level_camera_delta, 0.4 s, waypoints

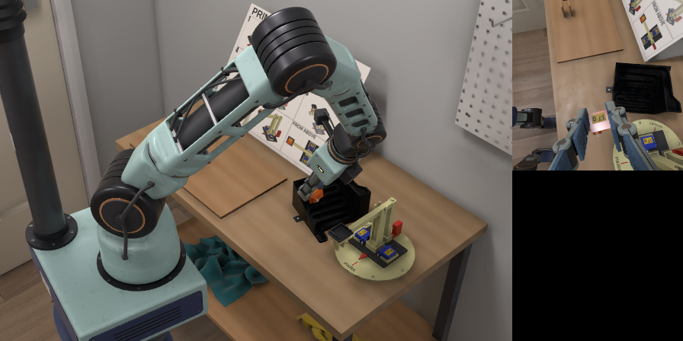R 118 1029 1170, -25 88 41, 73 -11 67, 27. Base. Camera 1211, 0 64 77, 100 0 0

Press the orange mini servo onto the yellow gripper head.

R554484419500498504473 B500500500
